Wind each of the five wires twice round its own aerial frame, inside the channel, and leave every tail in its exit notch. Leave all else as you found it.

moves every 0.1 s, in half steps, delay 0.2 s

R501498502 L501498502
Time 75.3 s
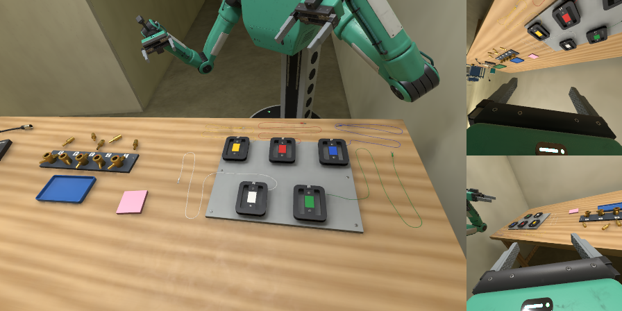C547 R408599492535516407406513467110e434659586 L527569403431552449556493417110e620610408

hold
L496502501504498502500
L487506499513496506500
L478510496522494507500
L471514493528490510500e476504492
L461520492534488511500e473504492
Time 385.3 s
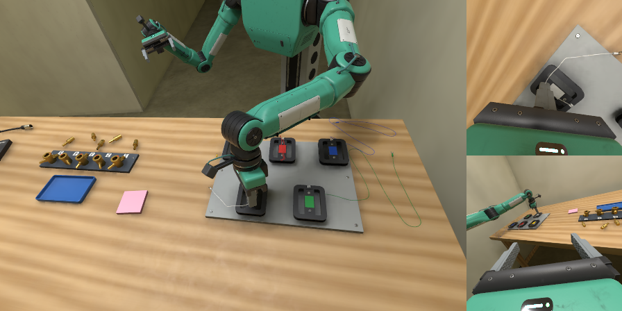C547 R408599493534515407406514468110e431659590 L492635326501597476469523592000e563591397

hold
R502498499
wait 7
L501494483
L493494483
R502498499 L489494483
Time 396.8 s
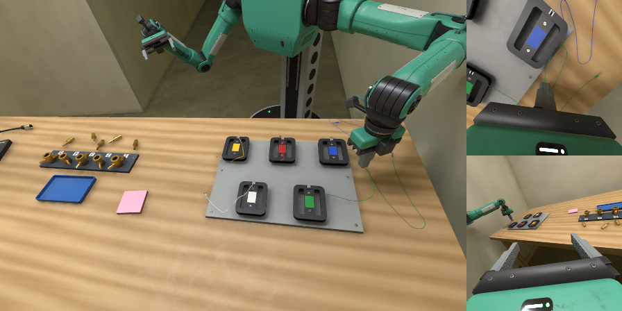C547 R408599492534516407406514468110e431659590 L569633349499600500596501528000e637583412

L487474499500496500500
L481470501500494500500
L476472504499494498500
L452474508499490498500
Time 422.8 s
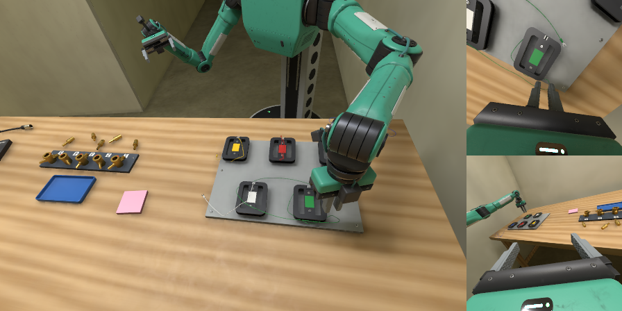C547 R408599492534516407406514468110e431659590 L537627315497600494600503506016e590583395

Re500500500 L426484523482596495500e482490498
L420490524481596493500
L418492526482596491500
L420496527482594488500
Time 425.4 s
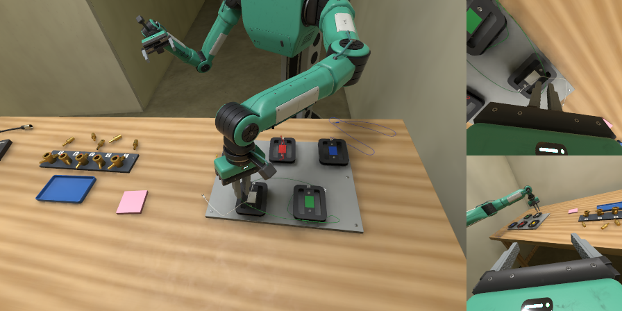C547 R408599492534516407406514468110e431659591 L485631331494599491411491456013e558581397

L503514501499500498500
L503510501
hold
hold
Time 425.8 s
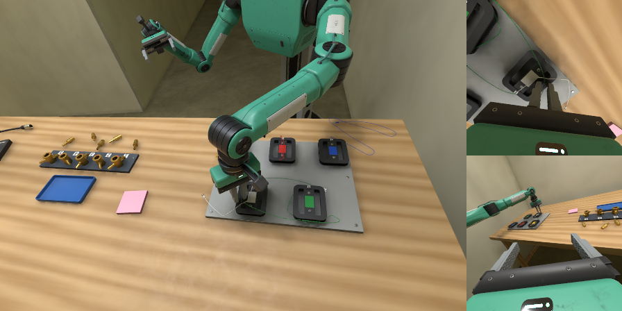C547 R408599492534516407406514468110e431659591 L484636331497600496410496457013e551583399

L502498503500500500487
hold
hold
hold
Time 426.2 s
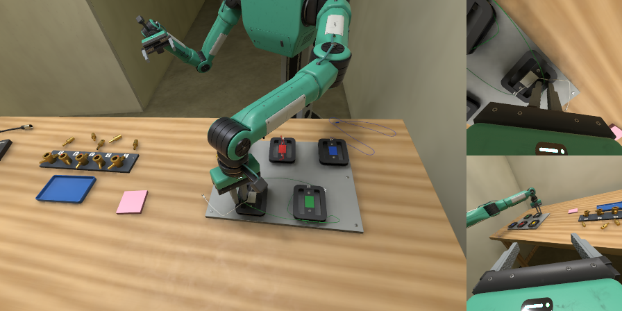C547 R408599492534516407406514468110e431659591 L484636331498600496410496457011e551583400

hold
hold
hold
hold
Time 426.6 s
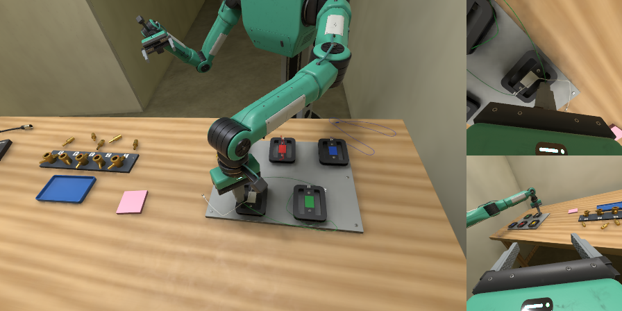C547 R408599492534516407406514468110e431659591 L484636331498600496410496457000e551583400

hold
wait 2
L504498502
hold
hold
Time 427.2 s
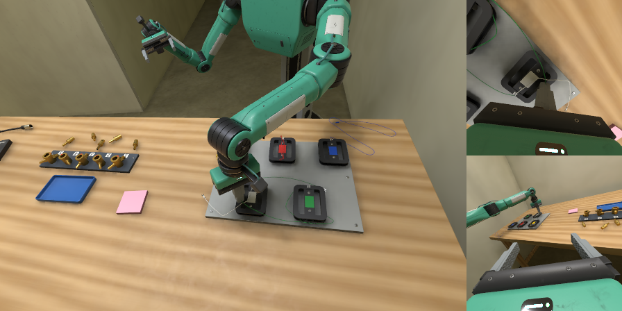C547 R408599492534516407406514468110e431659591 L484636331498600496410496457000e551583400

hold
L501486512502500499500
L498474518503502498500
L500466514
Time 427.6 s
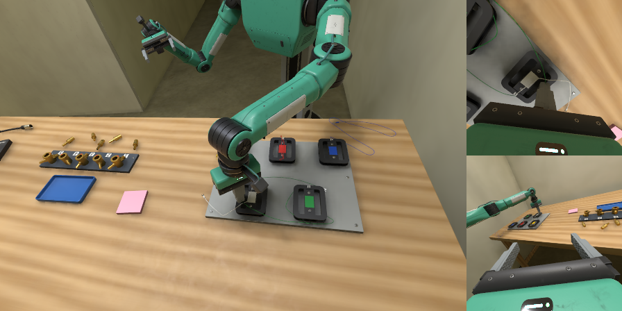C547 R408599492534516407406514468110e431659591 L484636331498600496410497457000e551583399

R501498502 L503464508500500500500
L507462500496500501500
L513462494494500502500
L533452473491496504500
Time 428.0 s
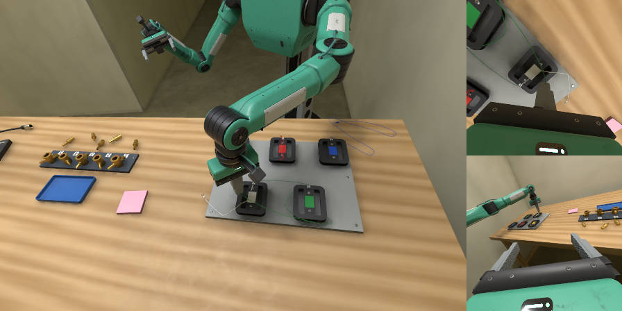C547 R408599492534516407406514468110e431659591 L483629333499600497409497458000e552580399

L549444458488494503500
L539462469
L513486491498498501500
hold
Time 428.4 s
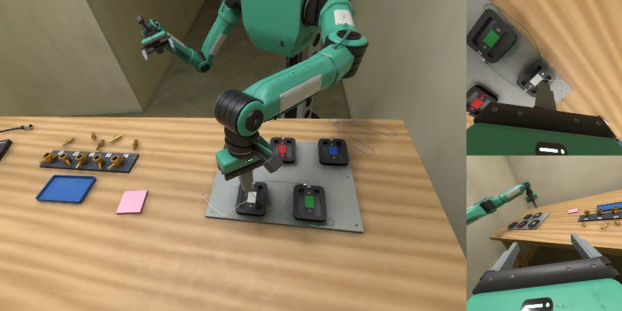C547 R408599492534516407406514468110e431659591 L491619327497599490411493456000e558576398

hold
hold
hold
hold
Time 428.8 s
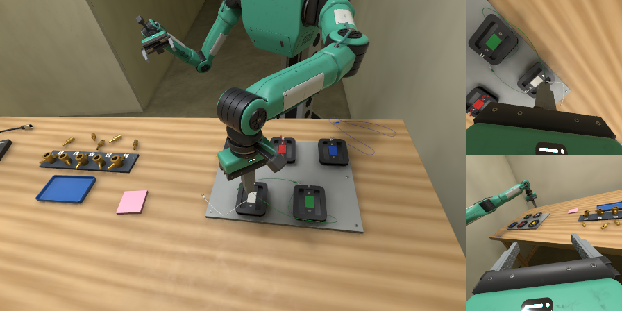C547 R408599492534516407406514468110e431659591 L491619326497599490411493455000e558575398

L530488484502508499500
L563480468503516498500
L579478464501520497500
L580480468496520498500
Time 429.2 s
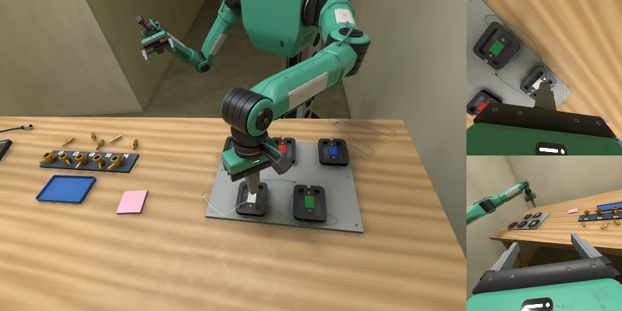C547 R407599492534516407406514468110e431659591 L496617324497600491409494459000e559575397

L581482470496518498500
L583486473496518498500
L585490477498520497500
L587490478497520495500
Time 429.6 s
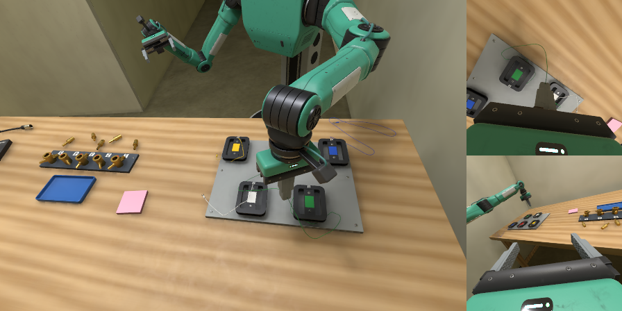C547 R408599492534516407406514468110e431659591 L513614316497599489404495473000e569573396

L585490479497518495500
L586492481498518494500
L587496478500518493500
L584500475500516493500
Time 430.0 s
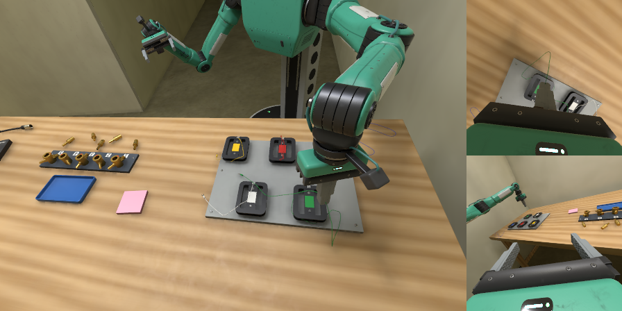C547 R408599492534516407406514468110e431659591 L532612311499599488401497488000e582573395

L580504473501516494500
L582506472499516496500
L581510470494514494500
L582512467489514495500
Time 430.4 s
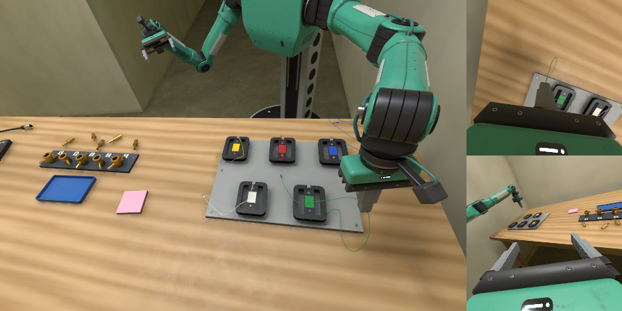C547 R408599492534516407406514468110e431659591 L551613305502599488400502501000e588573395

L579514467488514496500
L578518465486512497500
L574522463483502499500
L572524459479492502500
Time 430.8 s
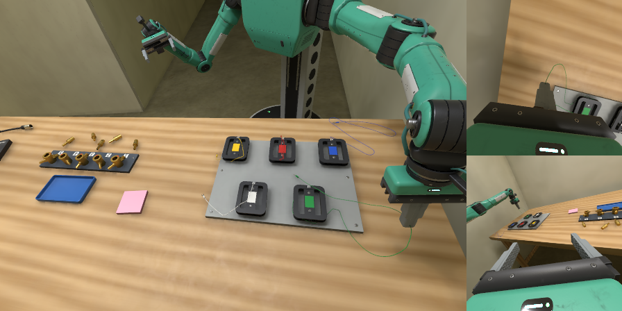C547 R408599492534516407406514468110e431659591 L569617297503598481401506511000e594574396

L570528458478490503500
L569532459476490504500
L568536462476490504500
L567538463476490504500
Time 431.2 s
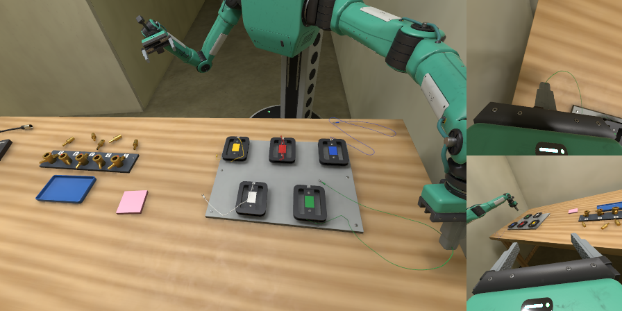C547 R408599492534516407406514468110e431659591 L585623288504594466400506506000e602578397

L563540465474492505500
L560542467473492503500
L547534476479494502500
L530524484485496503500
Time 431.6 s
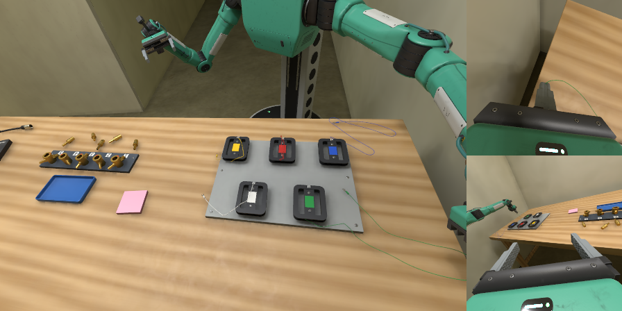C547 R408599492534516407406514468110e431659591 L600633279504586450400504498000e610583399

L514510493491498501500
hold
hold
hold
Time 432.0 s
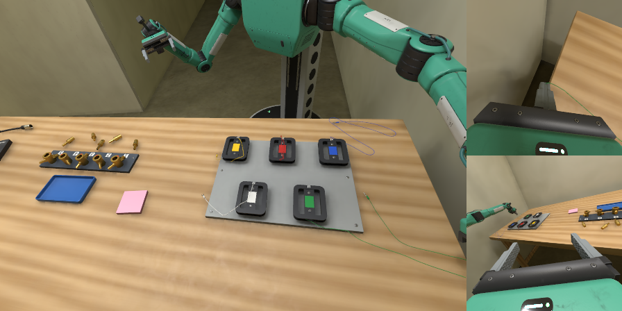C547 R408599492534516407406514468110e431659591 L606638276505581442400503495000e613587400

hold
hold
L498496504
hold
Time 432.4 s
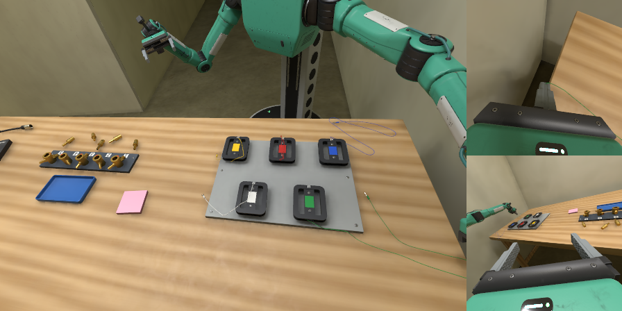C547 R408599492534516407406514468110e431659591 L606638276505581442400503495000e613587400

hold
hold
hold
hold
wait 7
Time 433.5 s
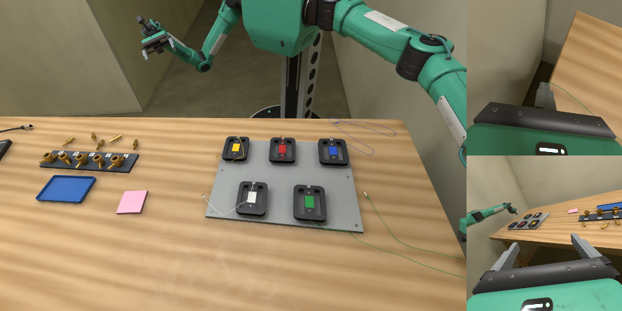C547 R408599492534516407406514468110e431659591 L605638276505581442400503495000e613587400

hold
hold
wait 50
L502512499497500499500
L506528494494502499500
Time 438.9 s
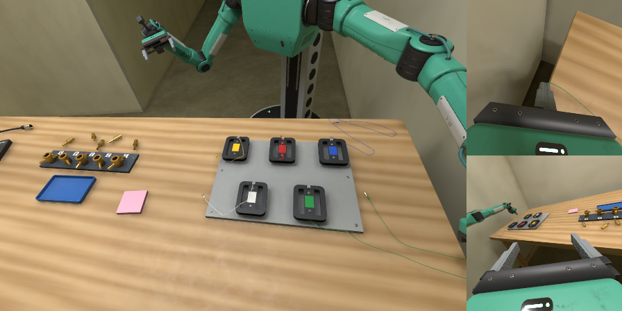C547 R408599492534516407406514468110e431659591 L605638276505581442400503495000e613587400

L505522497
hold
hold
hold
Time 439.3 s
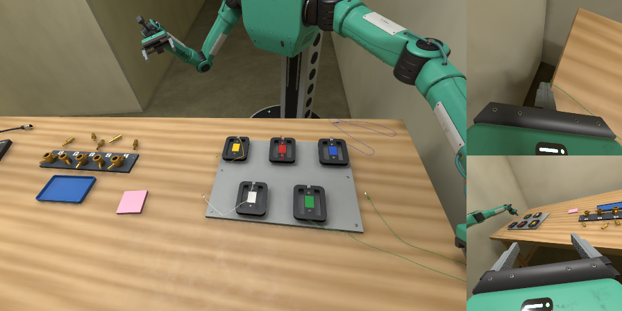C547 R408599492534516407406514468110e431659591 L606642274505580440400503496000e612589400

hold
hold
hold
L503496501497500499500
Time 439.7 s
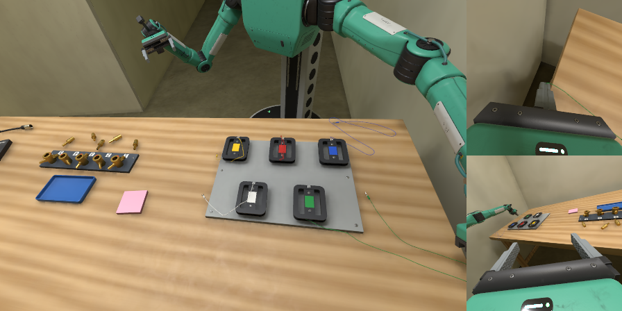C547 R408599492534516407406514468110e431659591 L606642275505580440400503496000e612589400

L506496498496498498500
L509498499496498498500
L509498499496498501500
L509496499496498501500
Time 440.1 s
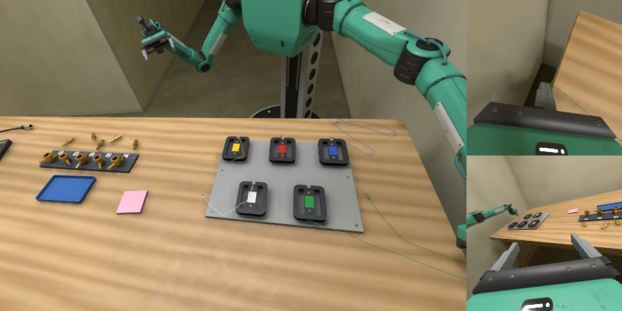C547 R408599492534516407406514468110e431659591 L607642274506579439400504495000e612589400

L509496499494500499500
L511496498494500499500
L513496498496498501500
L501496504500500500500
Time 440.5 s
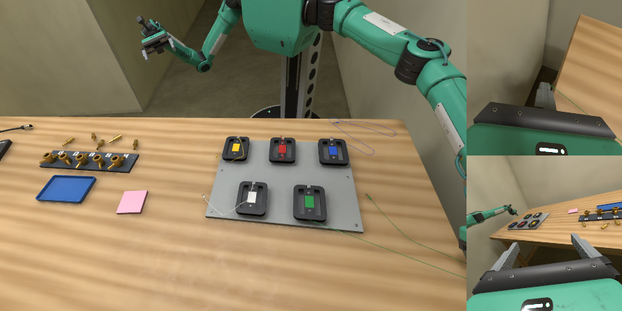C547 R408599492534516407406514468110e431659591 L609642273507577436400504495000e613590400

L501498504500500500500
hold
L502496503
L503494505499498498500
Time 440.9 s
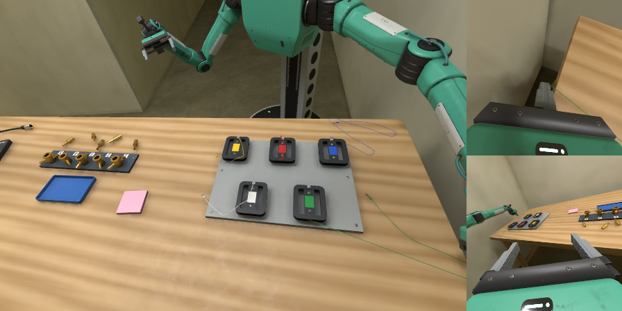C547 R408599492534516407406514468110e431659590 L609642273506576436400504495000e614590400

hold
hold
hold
hold
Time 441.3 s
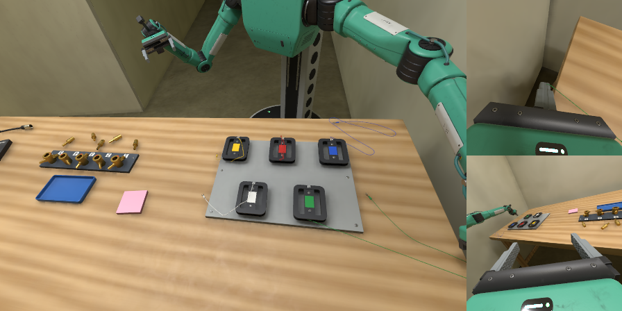C547 R408599492534516407406514468110e431659591 L609642273507576435400504494000e614590401

L517494522511496495500
L533490543527492489500
L537488555534492489500
L534494559535492491500
L533496560535492491500
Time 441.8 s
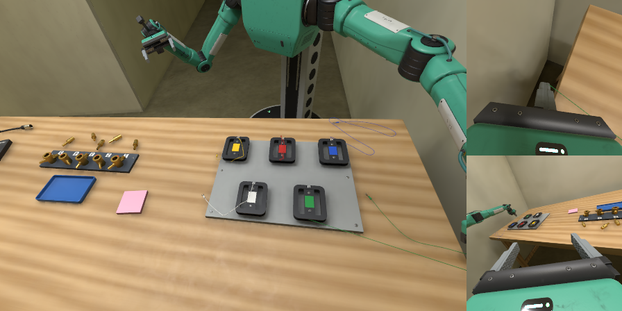C547 R408599492534516407406514468110e431659591 L612641279512583446401509493000e615588401

R501498502 L529496562535492491500
L530496567535492491500
L528494568535494491500
L525494570535494491500
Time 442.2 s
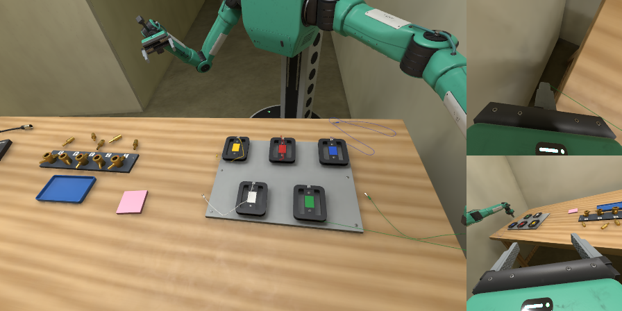C547 R408599492534516407406514468110e431659591 L616641292518594470402517492000e616585401

L523496571535496491500
L522496572527506487500
L519496576519516482500
L515494584518516483500
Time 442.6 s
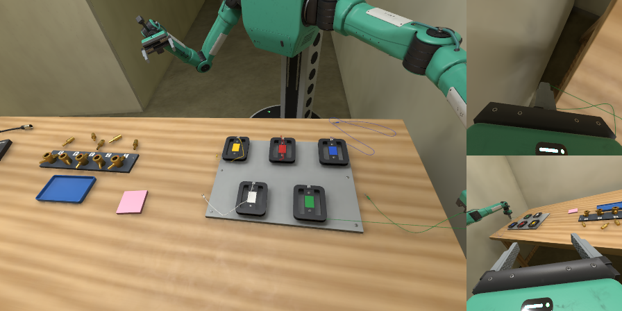C547 R408599492534516407406514468110e431659591 L619640306524597494403524496000e617584401

R502498503 L509494590518510483500
L500496597517500486500
L490496600518492488500
L478494601517488489500
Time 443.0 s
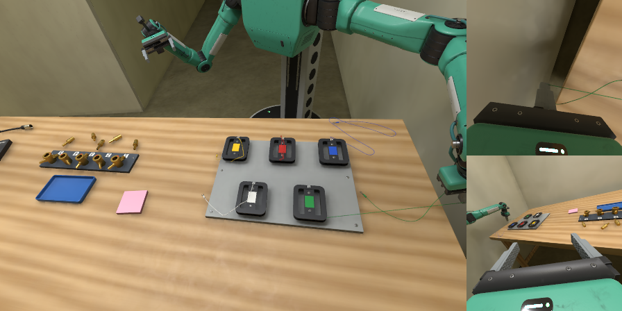C547 R408599492534516407406514468110e431659591 L620640324535594503407534509000e632583408

L466492597513486491500
L453490592506488491500
L445492587502492492500
L442492582498492494500
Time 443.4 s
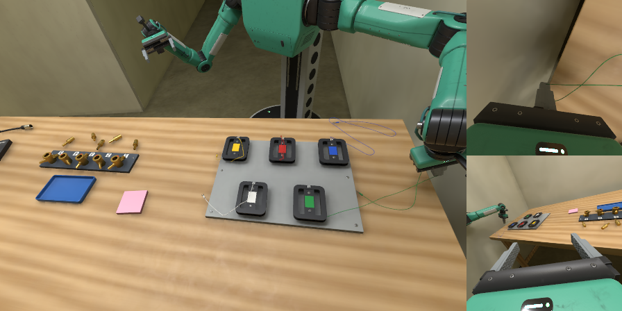C547 R408599492534516407406514468110e431659591 L614639344541590515409540505000e640583414

L437490578497490495500
R501498502 L434490578496490498500
L434490578494492499500
L436490577496492501500
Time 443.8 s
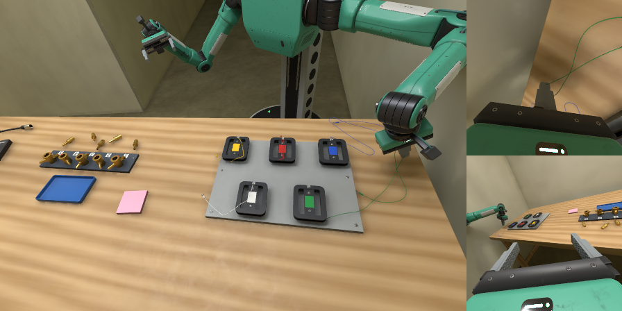C547 R408599492534516407406514468110e431659591 L600637361544588515411545498000e643583416

L435490579497490502500
L438490580496490505500
L438492580493492507500
L437494578490492507500
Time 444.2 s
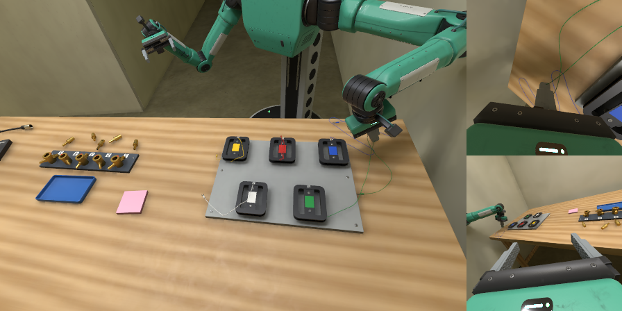C547 R408599492534516407406514468110e431659591 L586636377543589514411544491000e643583416

L436496574488492508500
L445500558488494508500e481496486
L461500543491498504500e484496487
L483496536497500502500e489498491
